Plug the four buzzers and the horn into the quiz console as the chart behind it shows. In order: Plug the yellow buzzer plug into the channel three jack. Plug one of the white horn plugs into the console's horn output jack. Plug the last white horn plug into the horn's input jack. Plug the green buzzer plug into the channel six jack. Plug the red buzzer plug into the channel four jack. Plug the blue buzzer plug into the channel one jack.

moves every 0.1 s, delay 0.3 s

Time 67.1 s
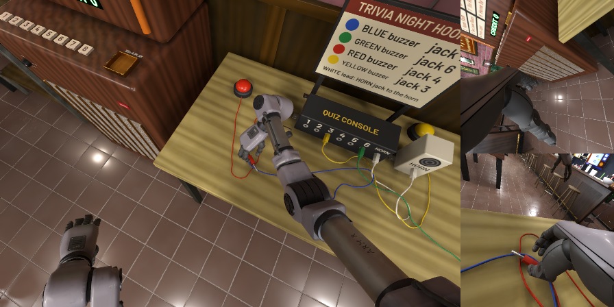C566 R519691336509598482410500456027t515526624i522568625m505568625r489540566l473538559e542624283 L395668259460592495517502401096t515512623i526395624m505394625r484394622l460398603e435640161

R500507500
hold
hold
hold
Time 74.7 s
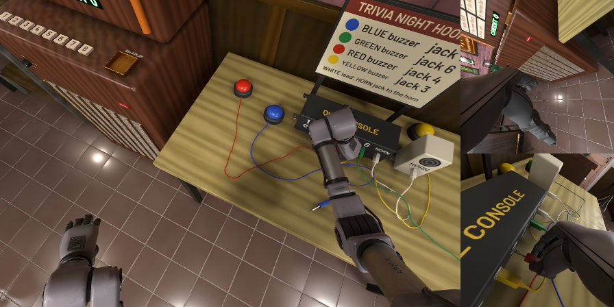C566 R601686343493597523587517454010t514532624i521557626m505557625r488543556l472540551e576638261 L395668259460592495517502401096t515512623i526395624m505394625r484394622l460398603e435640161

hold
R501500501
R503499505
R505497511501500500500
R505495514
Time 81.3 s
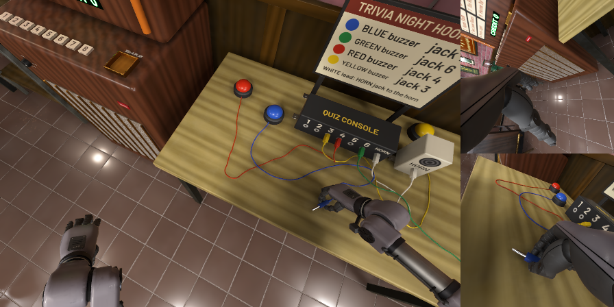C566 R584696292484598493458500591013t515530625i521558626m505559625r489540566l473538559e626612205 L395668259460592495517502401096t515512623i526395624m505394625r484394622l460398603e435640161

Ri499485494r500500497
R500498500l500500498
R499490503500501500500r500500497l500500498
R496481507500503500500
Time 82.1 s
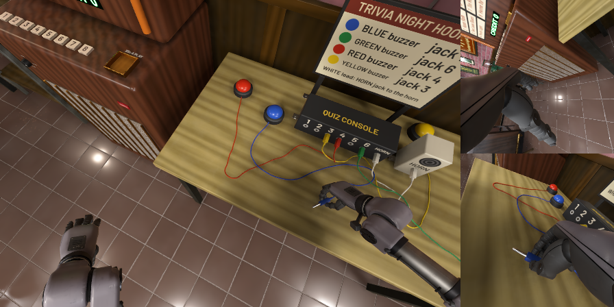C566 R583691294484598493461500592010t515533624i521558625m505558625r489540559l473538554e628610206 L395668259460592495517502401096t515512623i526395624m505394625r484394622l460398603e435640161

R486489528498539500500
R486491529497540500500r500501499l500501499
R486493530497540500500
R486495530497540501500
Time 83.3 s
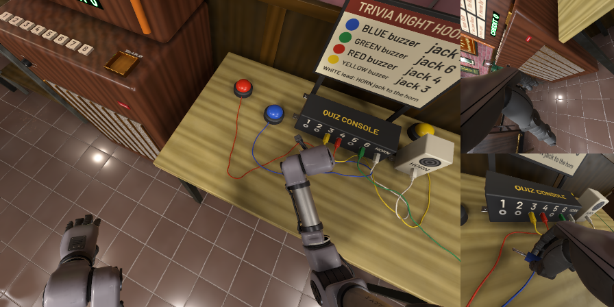C566 R568681330482598513593512534010t514533624i521558625m505559625r488542556l472540551e560649232 L395668259460592495517502401096t515512623i526395624m505394625r484394622l460398603e435640161

R496505529500536503500
R499506526500530502500
R503507523500520501500t505527488m500486493r500501500l500501499
R505508520500510500500
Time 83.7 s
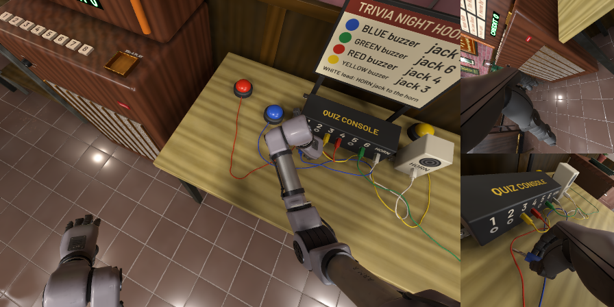C566 R565683344489597521595517474010t514533624i521558625m505559625r488542556l472540551e549641260 L395668259460592495517502401096t515512623i526395624m505394625r484394622l460398603e435640161

R504506511500504500500
R501502504
hold
hold
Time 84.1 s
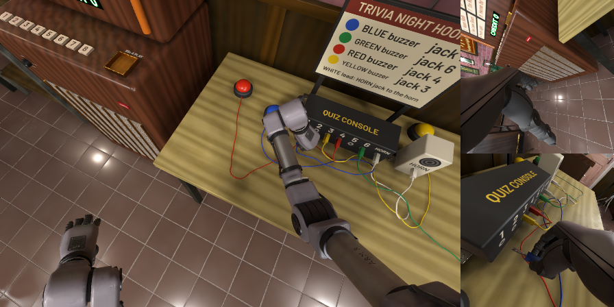C566 R566686352492597523588517456010t515534624i521558625m505559625r488543556l472541551e549635270 L395668259460592495517502401096t515512623i526395624m505394625r484394622l460398603e435640161

R502501504501500500500
R505501507501501500500
R506500509
R504499509
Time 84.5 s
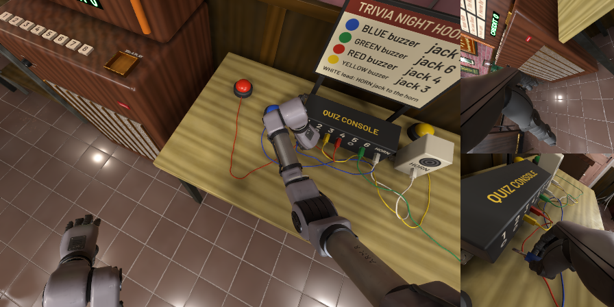C566 R566686353492597523588517456010t515534624i521558625m505559625r488543556l472541550e549634271 L395668259460592495517502401096t515512623i526395624m505394625r484394622l460398603e435640161

R503500508
R503500506
R503500506
R503500505
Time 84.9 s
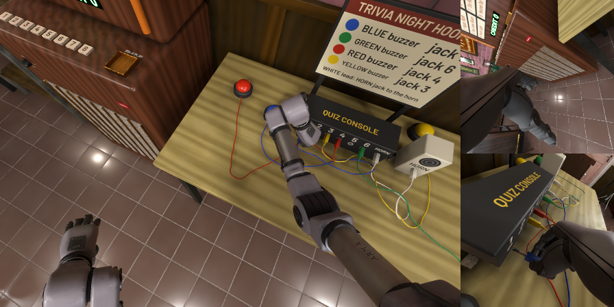C566 R568686357492597524588518455010t515534624i521558625m505559625r488543556l472541550e550632275 L395668259460592495517502401096t515512623i526395624m505394625r484394622l460398603e435640161

hold
hold
hold
R502499506
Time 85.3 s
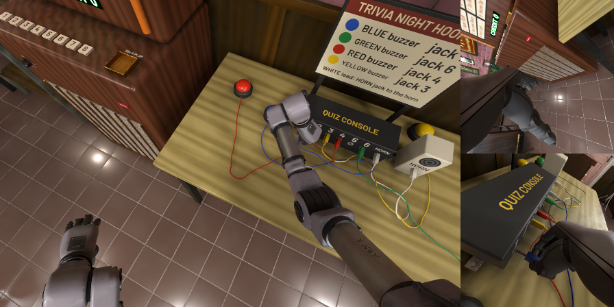C566 R570686358493597524588518455010t515534624i521558625m505559625r488543556l472541550e550630277 L395668259460592495517502401096t515512623i526395624m505394625r484394622l460398603e435640161

R504497512501500500500
R506494515
R506494515502500499500
R507493517
R507493518503500499500
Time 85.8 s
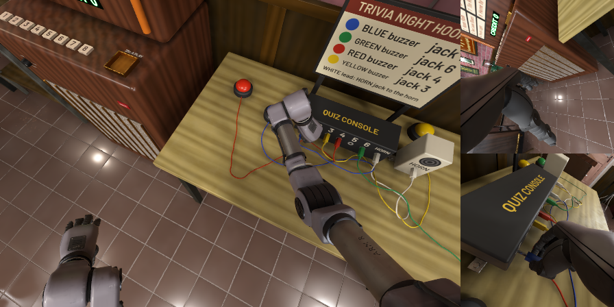C566 R570686360493597524588518455010t515534623i521559625m505559625r488543556l472541550e550629279 L395668259460592495517502401096t515512623i526395624m505394625r484394622l460398603e435640161

R508494520t504527489i499485494
R509494521502500500500
R506494516
hold
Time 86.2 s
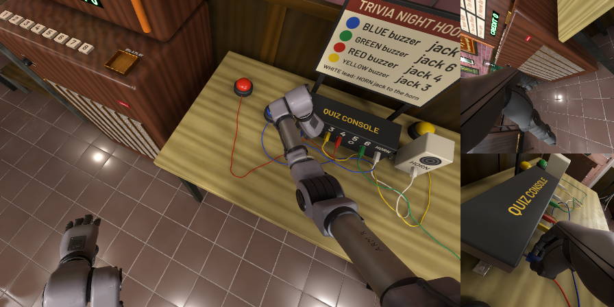C566 R572686364493597524588517455010t514534623i521559625m505559625r488543556l472541550e551624284 L395668258460592495517502401096t515512623i526395624m505394625r484394622l460398603e435639161

hold
hold
R502495507
R500497503502500500500
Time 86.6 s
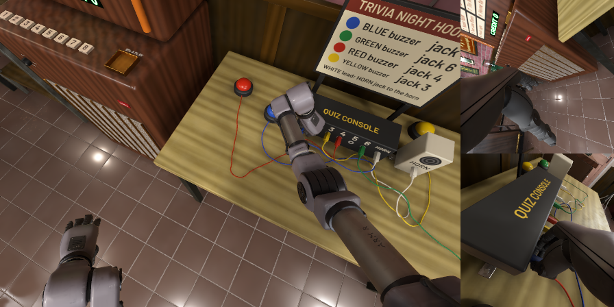C566 R573686366493597523587517455010t512534623i521559625m505559625r488543556l472541550e551622287 L395668258460592495517502401096t515512623i526395624m505394625r484394622l460398603e435639161

R499499500501500500500
R498501498500500501500
R498501498
hold
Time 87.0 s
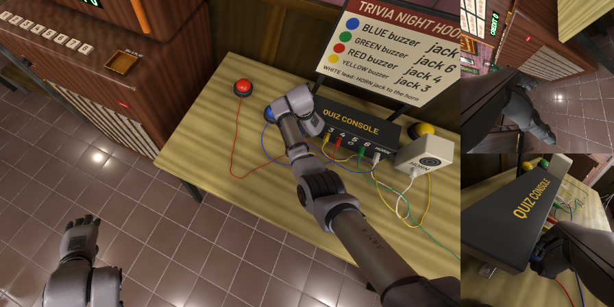C566 R573686365493597524587518454010t513534623i521559625m505559625r488543556l472541550e551623285 L395668259460592495517502401096t515512623i526395624m505394625r484394622l460398603e435640161

hold
R499501500499499500500t502521492i499489496m500490495
R499500500t501507498i500496499m500496499
R499500500500500500500t500499500i500501500m500501500
R499499499
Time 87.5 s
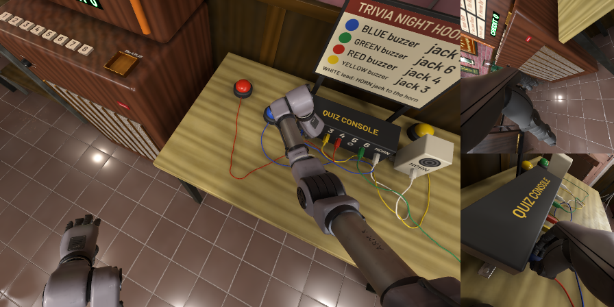C566 R573686365492597524587518455010t514534624i521559625m505559625r488543556l472541550e551624284 L395668259460592495517502401096t515512623i526395624m505394625r484394622l460398603e435640161

R497491496t500499500
R495482491500499500500i500500499m500500499
R491474483500494500500t500497499i500502499m500502499
R487471474500489500500t500494500i501507500m500506500r500499503l500499502
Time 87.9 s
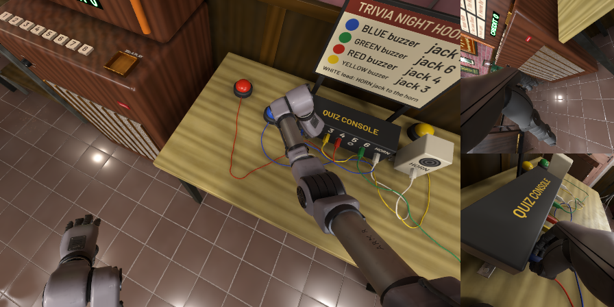C566 R573686364492597523587518455014t514532624i522561626m505561626r488543556l472541550e551625283 L395668259460592495517502401096t515512623i526395624m505394625r484394622l460398603e435640161

R484473464500483500500t501491501i501510501m500510501r500498506l500499504
R481475458499478500500t501492501i501509500m500509500r500497507l500499504
R481481458499477500500r500498506l500499505
R482486462500480500500i500503500r500499504l500499504
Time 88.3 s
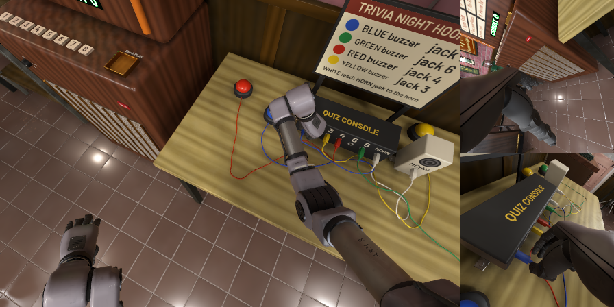C566 R569676358490597523591518462019t514529623i522563625m505563625r488543556l472540551e551632275 L395668259460592495517502401096t515512623i526395624m505394625r484394622l460398603e435640161

R486491470500487499500m500501500r500500503l500499504
R489494478t500499500l500499503
R494497488499498500500
hold
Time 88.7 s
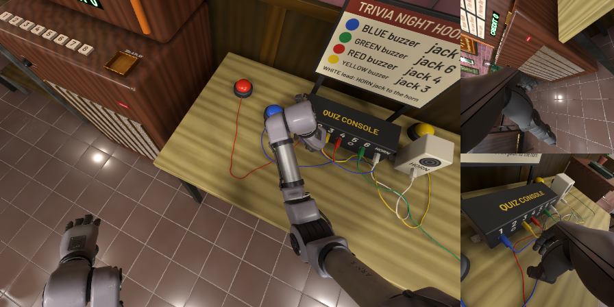C566 R561668342484597519598518490035t515522624i523572625m505572625r489540564l473539557e547642257 L395668259460592495517502401096t515512623i526395624m505394625r484394622l460398603e435640161

hold
hold
hold
hold
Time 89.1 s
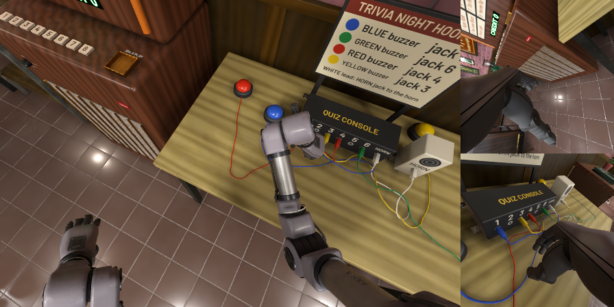C566 R559666335484597518598517496036t515521624i523573625m505573625r489540566l473538560e544643251 L395668259460592495517502401096t515512623i526395624m505394625r484394622l460398603e435640161

hold
hold
hold
hold
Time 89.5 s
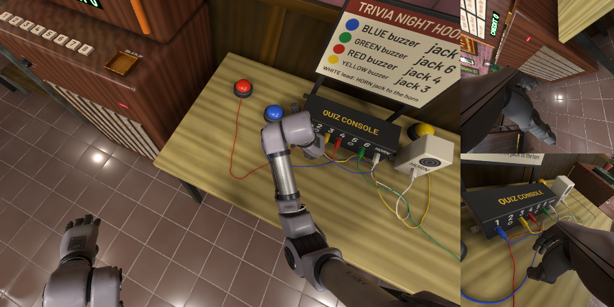C566 R559666336483597518598518496036t515521624i523573625m505573625r489540566l473538560e544643251 L395668259460592495517502401096t515512623i526395624m505394625r484394622l460398603e435640161

hold
hold
hold
hold
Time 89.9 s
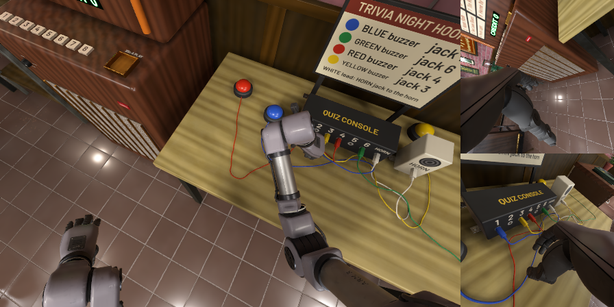C566 R559666336483597518598518496036t515521624i523573625m505573625r489540566l473538560e544643251 L395668259460592495517502401096t515512623i526395624m505394625r484394622l460398603e435640161

done
